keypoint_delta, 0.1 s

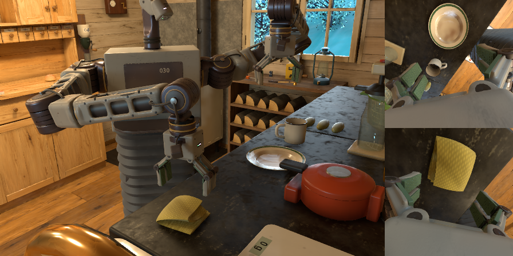R -25 413 724, 2 100 -1, -89 3 46, 112. L 270 230 1059, 0 100 0, -99 0 -12, 112. Camera 1383, -1 34 94, 100 3 0

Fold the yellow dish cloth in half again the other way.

R497478503 L500500500
